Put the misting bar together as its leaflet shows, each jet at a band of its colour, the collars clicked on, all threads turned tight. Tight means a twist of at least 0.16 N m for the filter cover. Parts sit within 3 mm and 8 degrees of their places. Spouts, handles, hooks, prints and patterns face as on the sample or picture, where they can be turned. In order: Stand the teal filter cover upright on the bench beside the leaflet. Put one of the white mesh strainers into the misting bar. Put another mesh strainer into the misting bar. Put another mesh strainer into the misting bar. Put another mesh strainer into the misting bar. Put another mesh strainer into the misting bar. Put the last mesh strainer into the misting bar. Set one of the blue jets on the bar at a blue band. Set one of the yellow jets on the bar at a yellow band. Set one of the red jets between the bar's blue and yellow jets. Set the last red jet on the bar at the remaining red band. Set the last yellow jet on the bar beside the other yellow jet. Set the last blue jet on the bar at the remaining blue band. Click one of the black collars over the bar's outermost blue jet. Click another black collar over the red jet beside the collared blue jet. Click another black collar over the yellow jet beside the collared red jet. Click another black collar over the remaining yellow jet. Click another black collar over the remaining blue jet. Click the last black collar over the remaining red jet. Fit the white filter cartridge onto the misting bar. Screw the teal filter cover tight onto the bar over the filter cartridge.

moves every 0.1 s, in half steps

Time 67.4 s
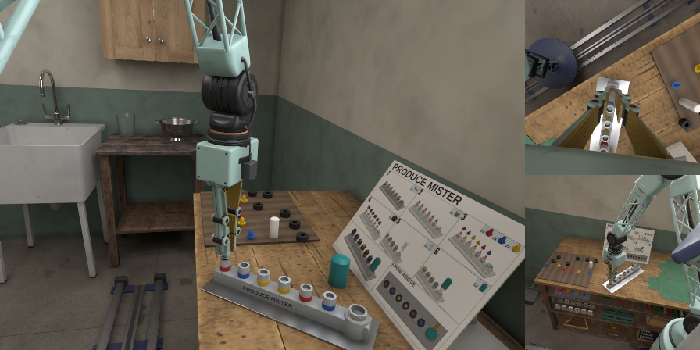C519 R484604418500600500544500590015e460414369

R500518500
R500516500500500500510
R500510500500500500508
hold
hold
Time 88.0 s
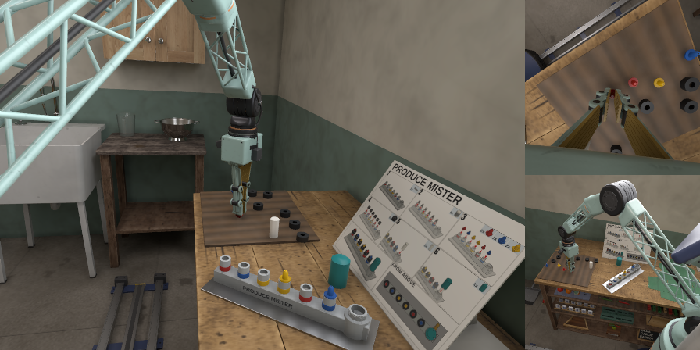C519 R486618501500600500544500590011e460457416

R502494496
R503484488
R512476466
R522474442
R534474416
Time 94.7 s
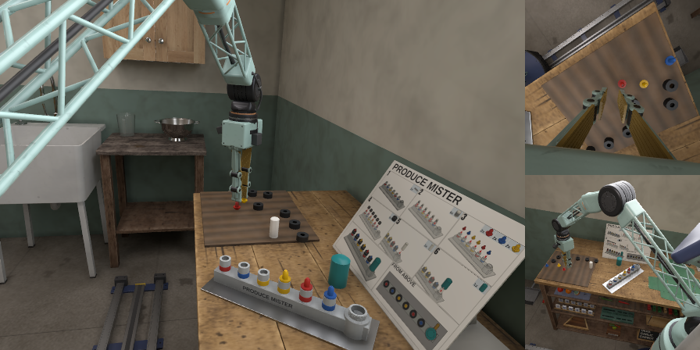C519 R485609510500600498544502590029e458458418

R489512541
R494508526
R497504512
hold
hold
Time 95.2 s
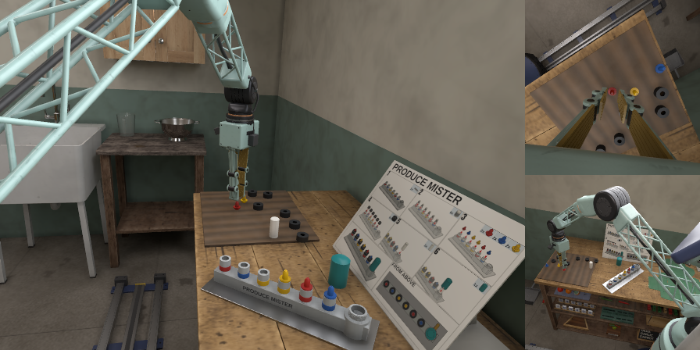C519 R483611516500600499544501590029e457462421

hold
R501510498
R501520498
R503528499
R501528498
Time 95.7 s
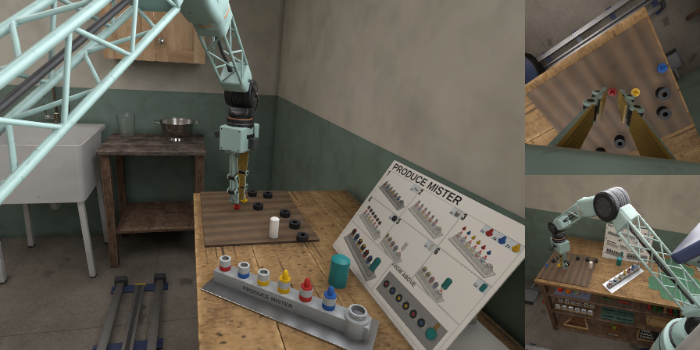C519 R483615516500600500544500590029e457464422

R500522500
R500514500
R500506500
hold
hold
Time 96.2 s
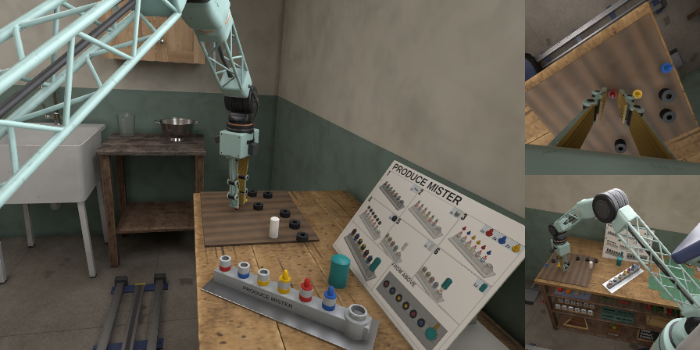C519 R483618516500600500544500590029e458465423

R500500500500500500481
R500502500
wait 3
R500500500500500500497
hold
R500500500500500500497
R500500500500500500497
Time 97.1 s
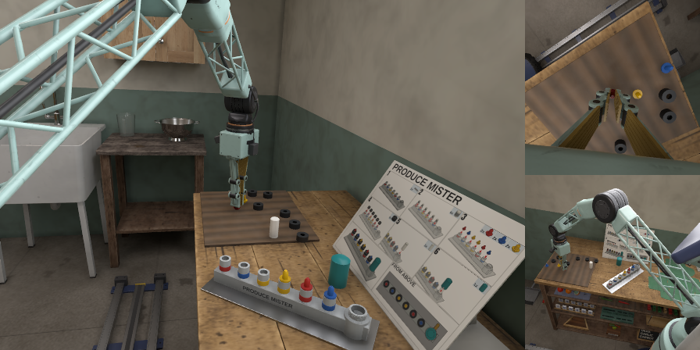C519 R483618516500600500544500590011e458466423

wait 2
R499492497
R500484491
R501478467
R499476442
R499474415
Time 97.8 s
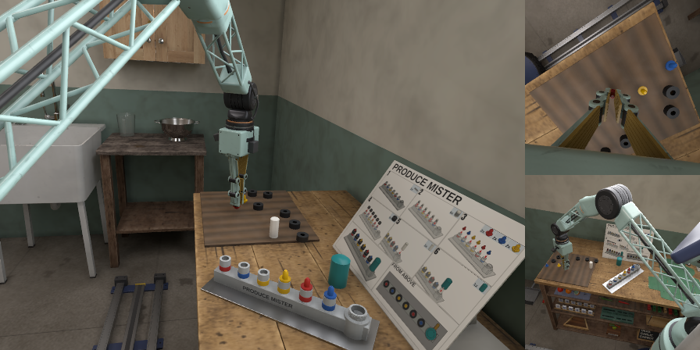C519 R483615509500600500544500590011e457459419

R500474400
R501476389
R499476388
R499478388
R499478388
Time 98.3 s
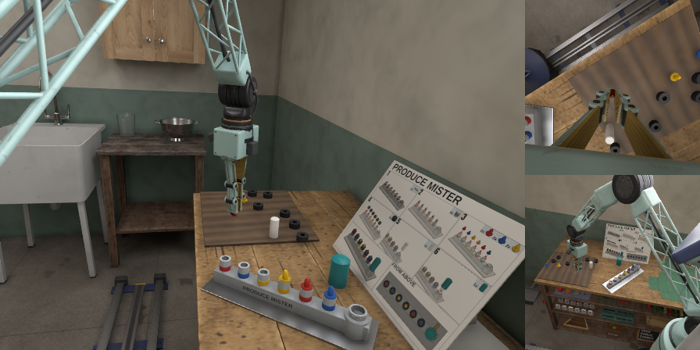C519 R483608481501600502544498590011e457439402

R499480388
R499482388
R499484388
R499484388
R499486388
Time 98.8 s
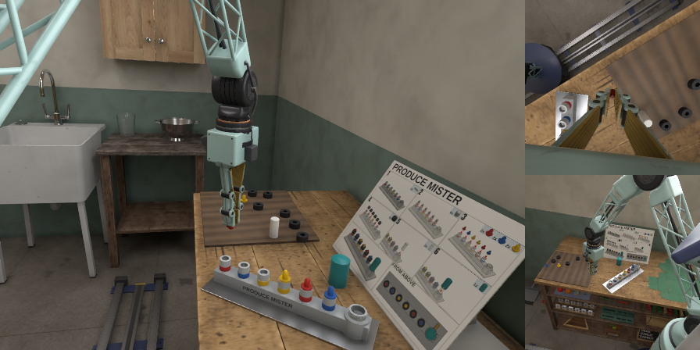C519 R483603452500600502544498590011e458424384

R499488388
R502490392
R500494400
R500498418
R500500436
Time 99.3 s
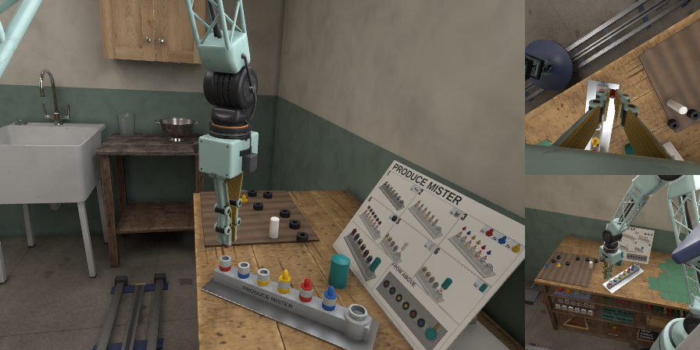C519 R484601425500600502544498590011e458414370

R500502455
R500504473
R501502489
R501500498
hold
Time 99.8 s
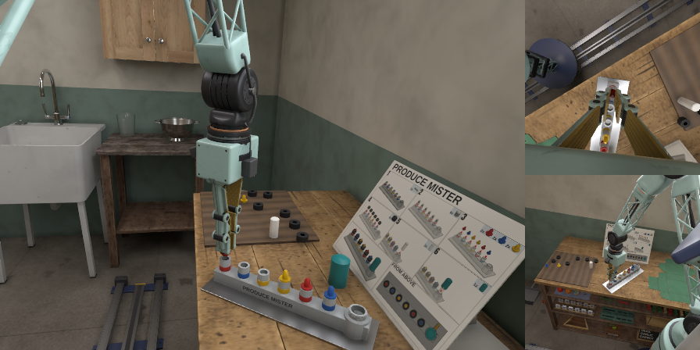C519 R484602418500600500544500590011e459413367

hold
R500506500
R500512500
R502516501
R502514501
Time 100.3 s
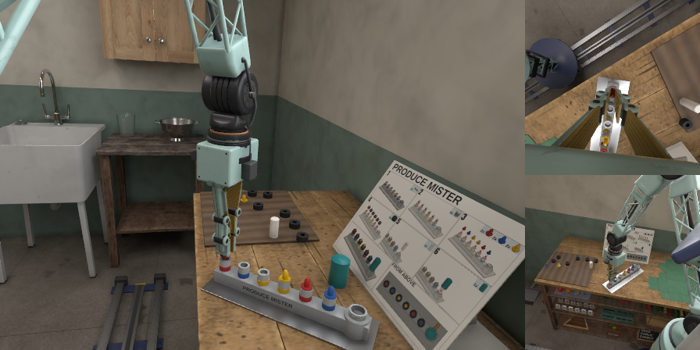C519 R484604418500600500544500590011e460414369

R500512500
R498510499500500500511
R500506500
R500502500
hold
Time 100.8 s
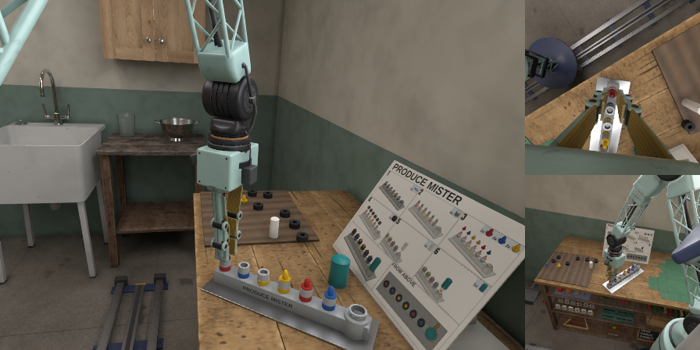C519 R484606418500600500544500590022e461416371

hold
hold
R500488500
R501474503
R500462513
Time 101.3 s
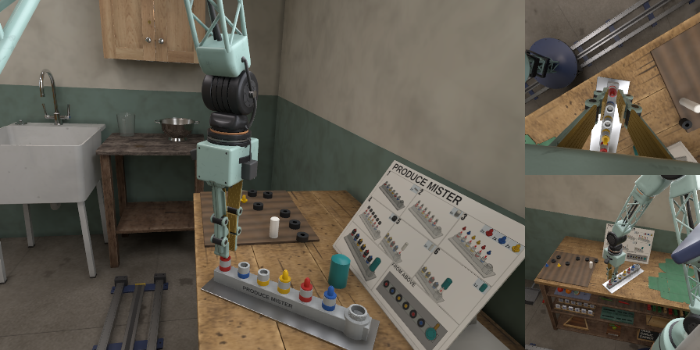C519 R484602418500600500544500590023e460414369

R500460531500500500506
R502468561
R505480589
R508494606
R507500610
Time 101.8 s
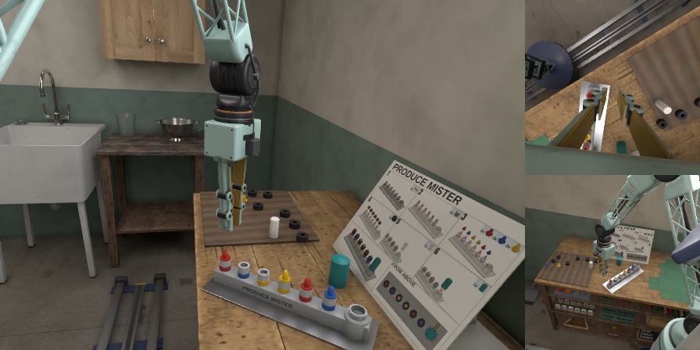C519 R484596439500600499544501590029e457416373

R507506610
R506510612
R506512612
R507514610
R507516610
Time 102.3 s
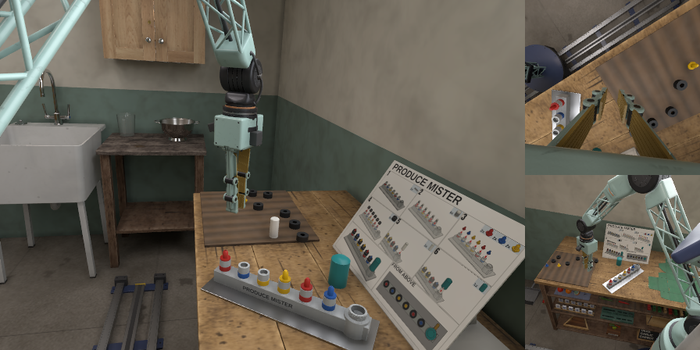C519 R486598468500600498544502590029e458428390

R507518610
R508518611
R507520610
R506520612
R507522610
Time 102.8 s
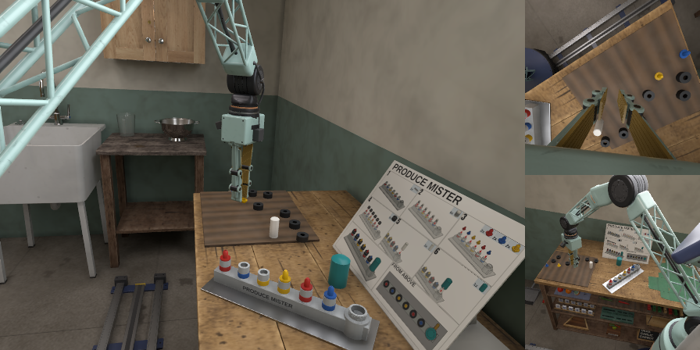C519 R487602497500600497544502590029e459445407

R507524610
R507526608
R506526605
R507526595
R504524578
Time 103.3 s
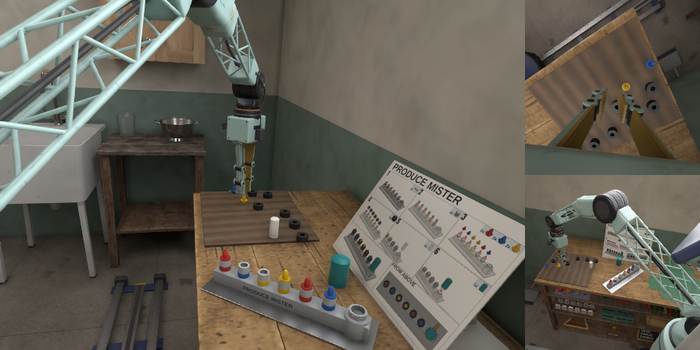C519 R488608523500600497544503590029e459467424

R503522562
R504516542
R503510526
R501506512
R500502504
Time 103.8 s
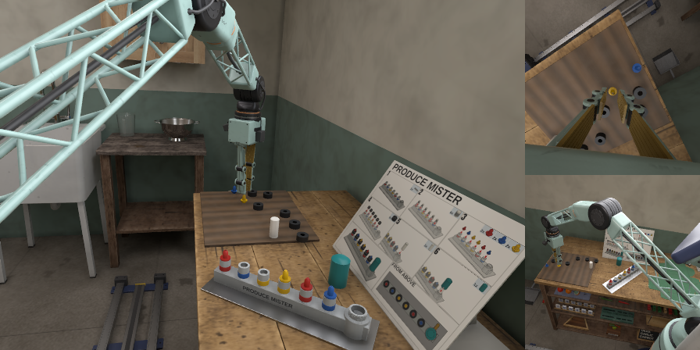C519 R488611531500600499544501590029e460477429

hold
hold
R501510498
R501520498
R503528499
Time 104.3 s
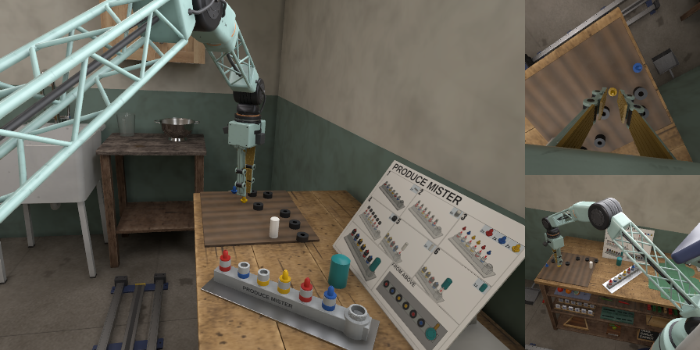C519 R489614531500600500544500590029e460477429

R502528501
R500522500
R500514500
R500506500
hold
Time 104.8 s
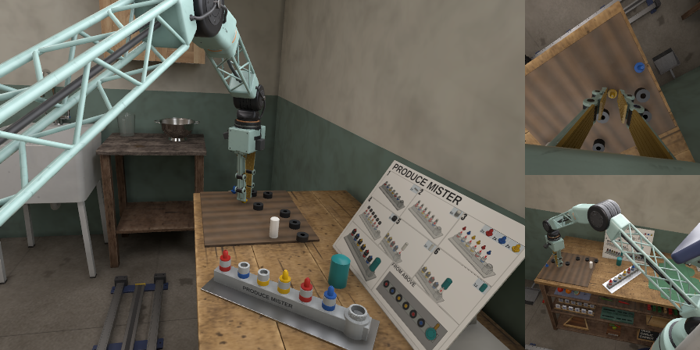C519 R489618531500600500544500590029e460479430

R500500500500500500481
R500500500
R500502500
hold
hold
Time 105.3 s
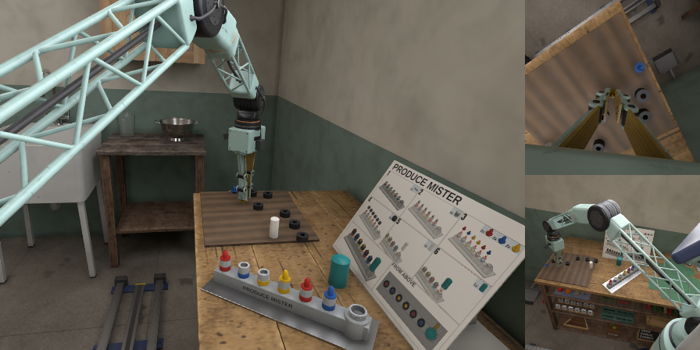C519 R489618531500600500544500590012e460480430

R500500500500500500496
hold
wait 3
R500494496
R501486485
R505480462
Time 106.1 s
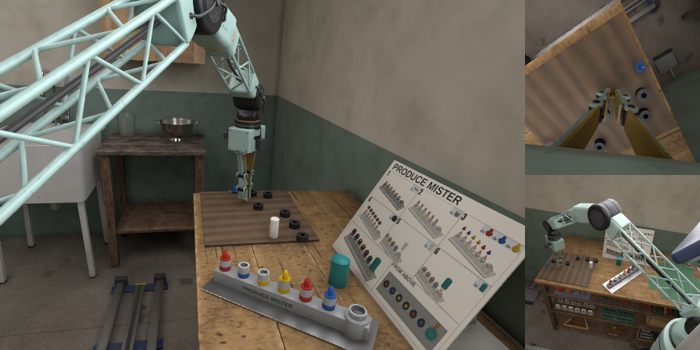C519 R489617530500600500544500590011e460478429

R509478436
R512476410
R513476395
R514476389
R513478386
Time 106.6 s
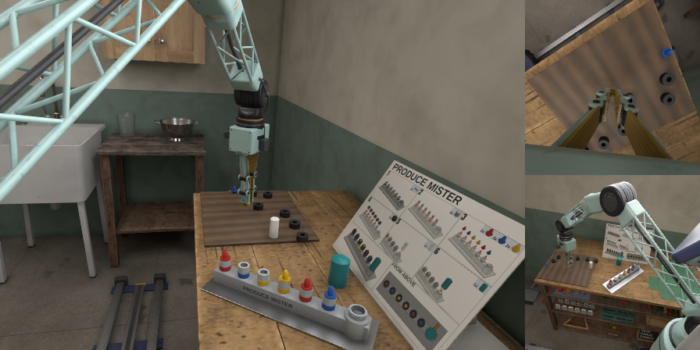C519 R492611507501600503544497590011e462456415

R515480387
R515482387
R515482387
R515482387
R514484389
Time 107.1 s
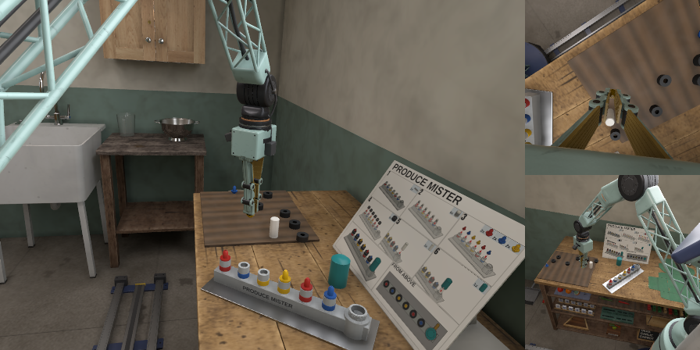C519 R496607477500600502544498590011e465438398

R515486387
R515486387
R515486387496500500500
R515488387
R515490387
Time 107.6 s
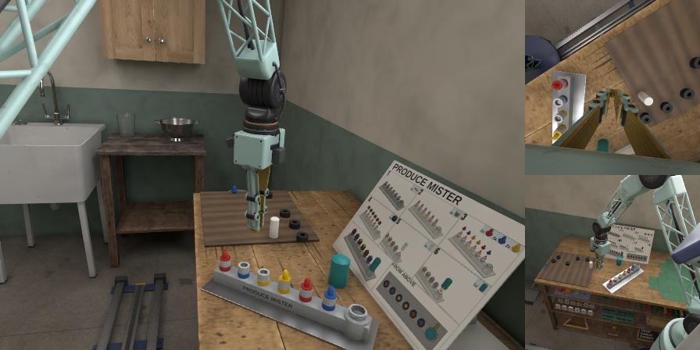C519 R500603447500600502544498590011e467425381

R515492387
R516492390
R515494392
R514498398
R513502415
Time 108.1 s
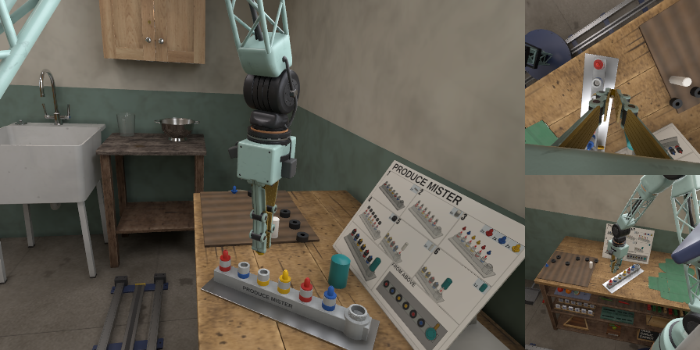C519 R504601418500600502544498590011e471416365

R510502434
R508502457
R503502475
R503502490
hold
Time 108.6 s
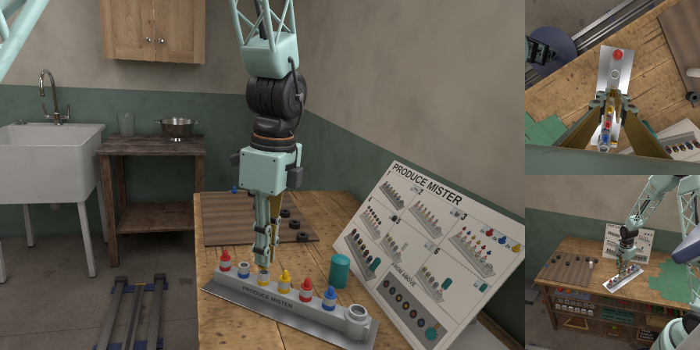C519 R506602407500600501544499590011e472414361

hold
R500500500
hold
R500504500
R500510500
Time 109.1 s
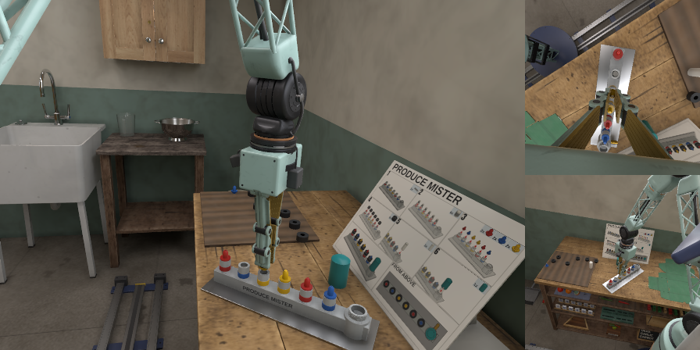C519 R506602407500600500544500590011e473414361

R500514500
R500514500
R500512500
R500510500500500500511
hold
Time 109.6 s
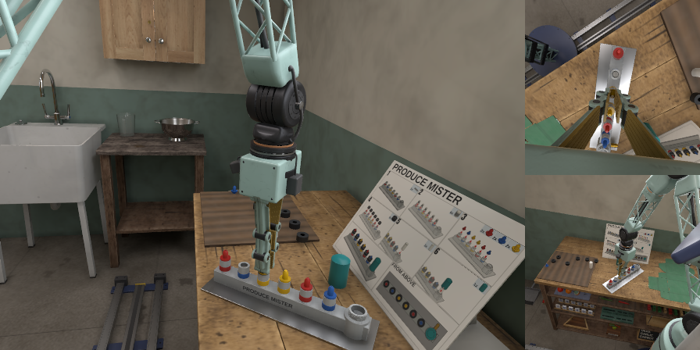C519 R506606407500600500544500590011e474416363

R500502500
hold
hold
hold
R500488500
R499474502
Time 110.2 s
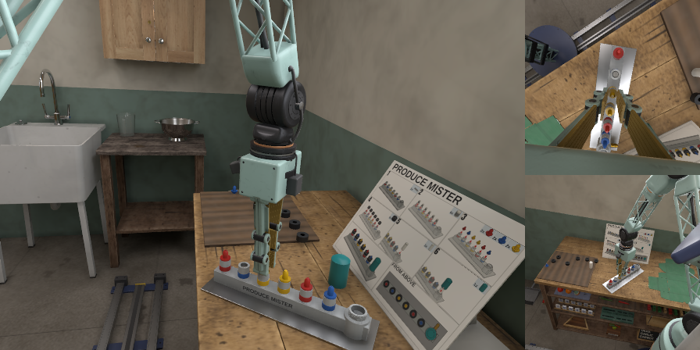C519 R506605407500600500544500590023e474416363

R497462512
R495462529500500500506
R491470560
R485480586
R483492603
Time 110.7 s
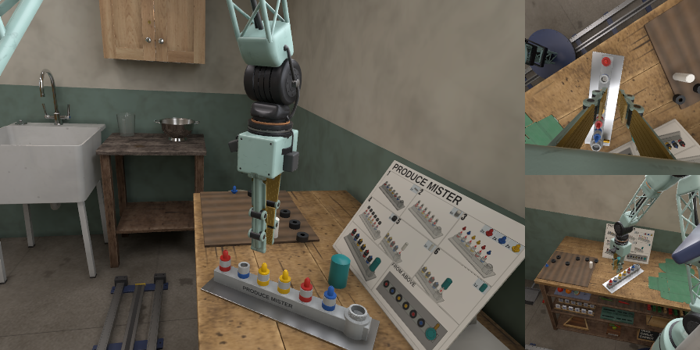C519 R504596418500600500544500590029e468414363

R481496608
R480500610
R480504610
R481506608
R481508608
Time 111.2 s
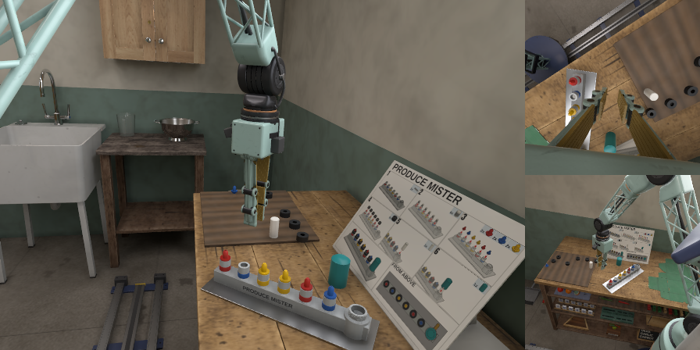C519 R498596447501600498544501590029e464422379

R481510608
R482510609
R480512610
R481512608
R481514608
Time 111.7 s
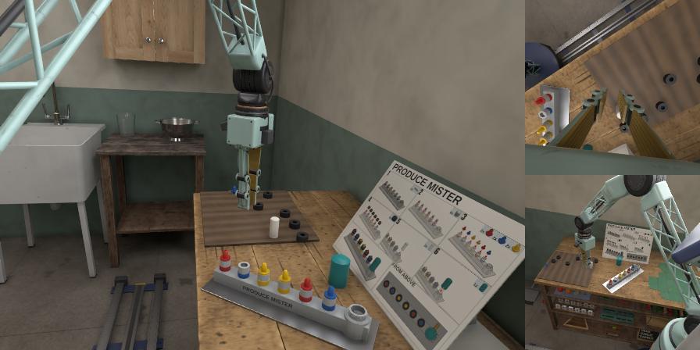C519 R493598475500600498545502590029e461434396

R482514609
R481516608
R481516608
R482518609
R482518609
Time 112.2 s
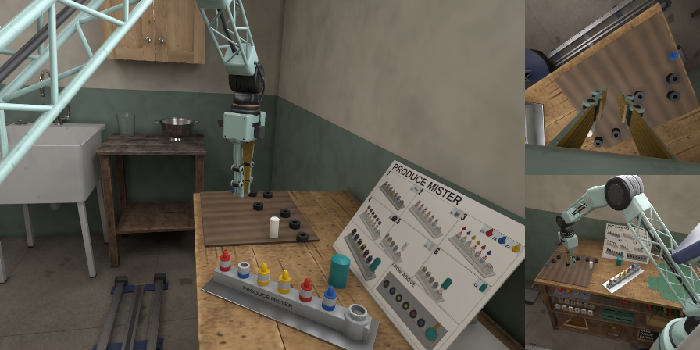C519 R487602504500600498545502590029e458451412

R482518609
R481518608
R482522609
R481524608
R483524603
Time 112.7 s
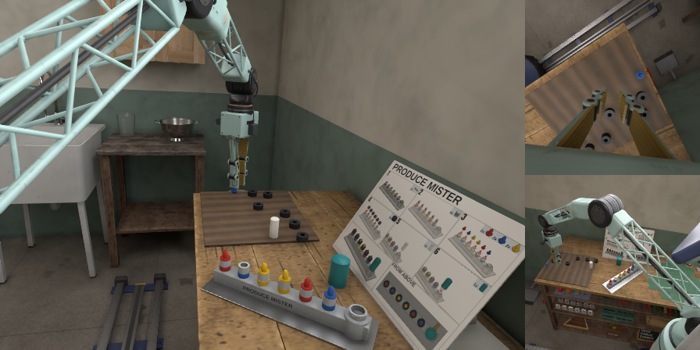C519 R482606532500600498544502590029e455475429

R485522595
R488520579
R490518562
R495514542
R498510528
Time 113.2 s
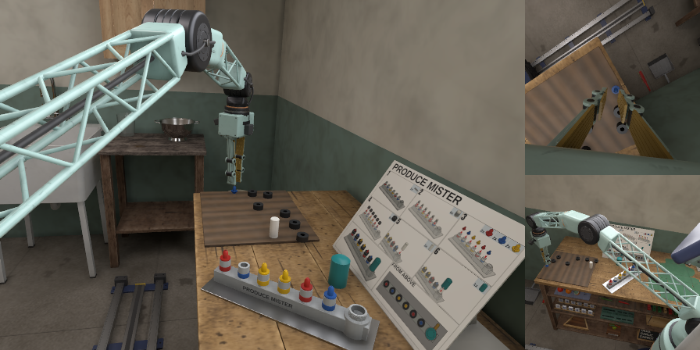C519 R478610551500600498544501590029e453498440

hold
hold
hold
hold
hold
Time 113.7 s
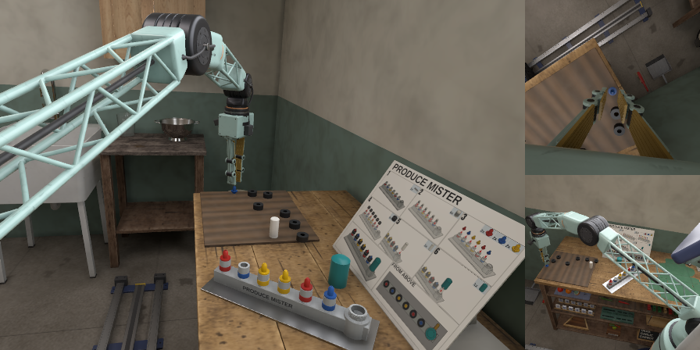C519 R478611552500600500544500590029e453498440

hold
R501502503
hold
hold
hold
R501508498
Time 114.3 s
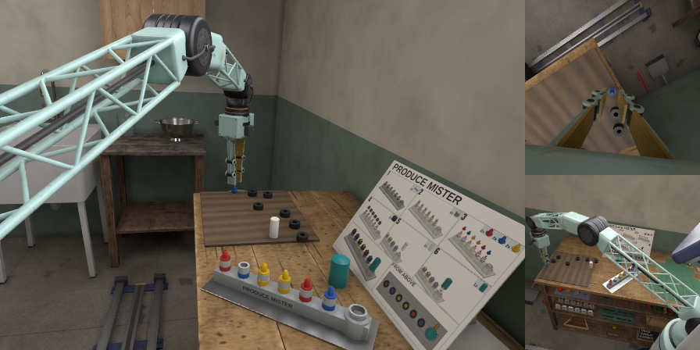C519 R478611552500600500544500590029e453499440

R501518498
R501526498
R501528498
R500522500
R500514500
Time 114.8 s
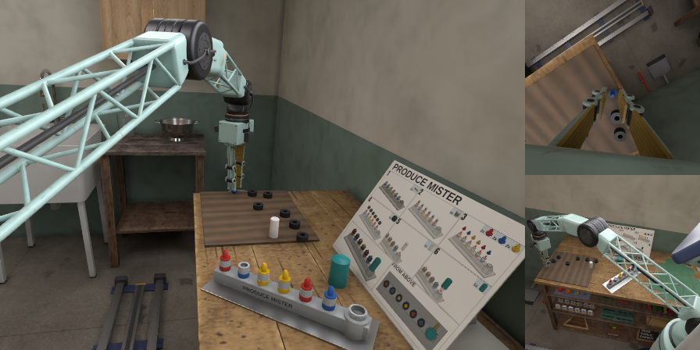C519 R478617552500600500544500590029e454501441

hold
hold
hold
R500500500500500500480
R500502500
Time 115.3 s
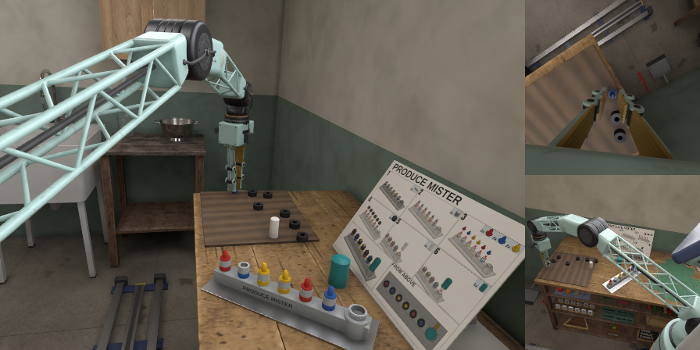C519 R478618552500600500544500590029e454501441

hold
hold
hold
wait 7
R500492496
R502484487
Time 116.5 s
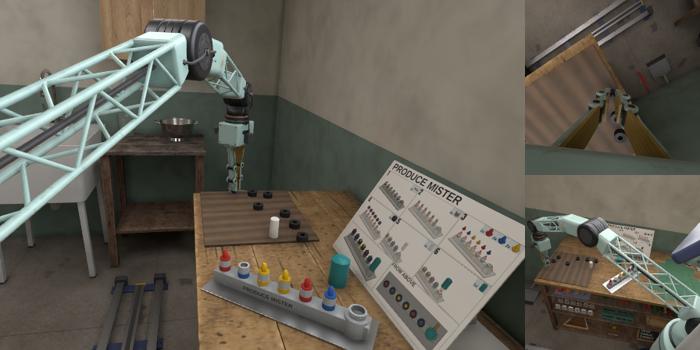C519 R478618552500600500544500590011e454501441

R502478463
R506480436
R511478410
R512476393
R512478384
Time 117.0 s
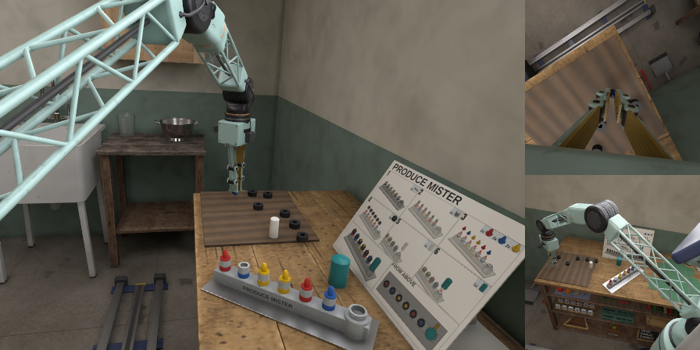C519 R481613534501600502544498590011e455475429

R511480385
R511482385
R513484386
R511484385
R511484385
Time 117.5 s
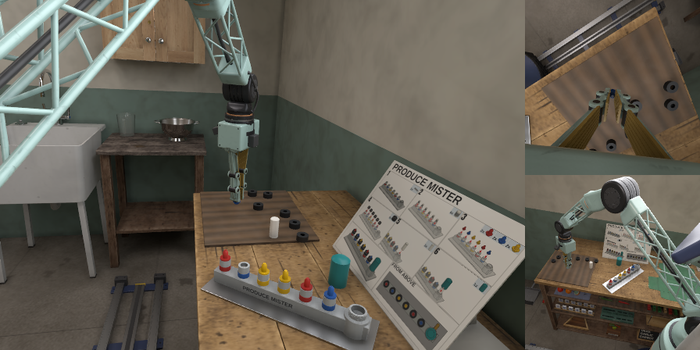C519 R484608503501600503544497590011e457450412

R514484384
R514486384
R513488386
R513488386
R513488386
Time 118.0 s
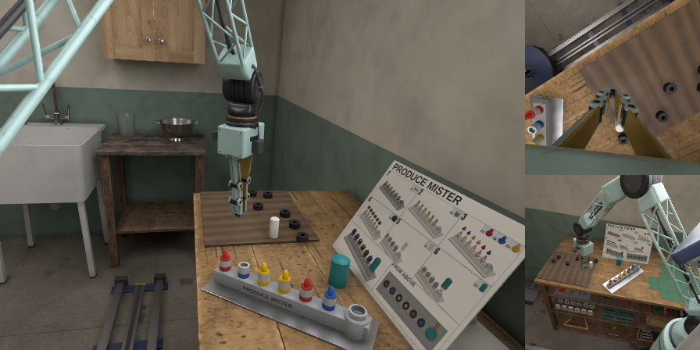C519 R488605472501600503544497590011e460433395

R514488384
R513490386
R513492386
R513492386
R513494386
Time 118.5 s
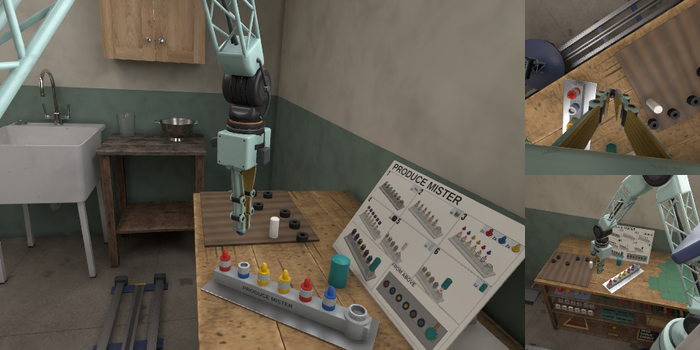C519 R491602441500600502544498590011e462421378

R513494391
R512498397
R512500412
R508502433
R506502456
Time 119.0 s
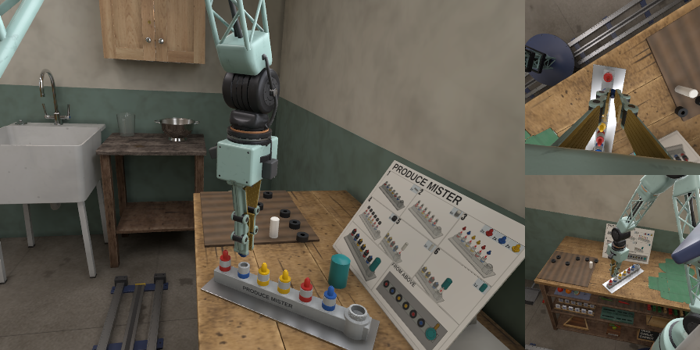C519 R494601416500600502545498590011e465414365

R505502476
R505502489
hold
hold
R499500502
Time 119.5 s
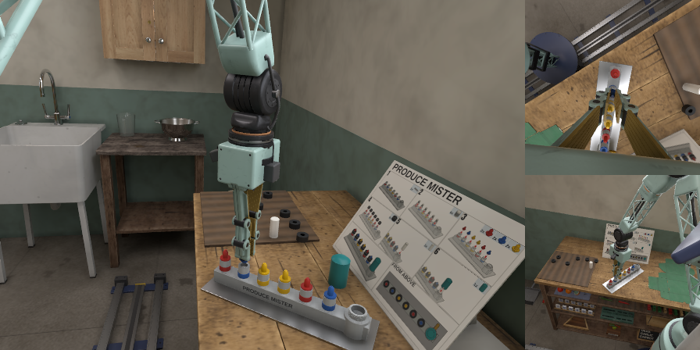C519 R495602412500600500544500590011e466413364

hold
hold
R500506500
R500512500
R502514501
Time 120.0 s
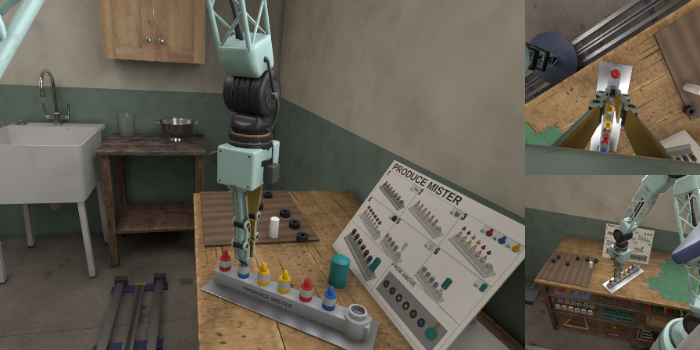C519 R495603412500600500544500590011e466414365

R502512501
R500512500
R500512500500500500511
R500508500
hold
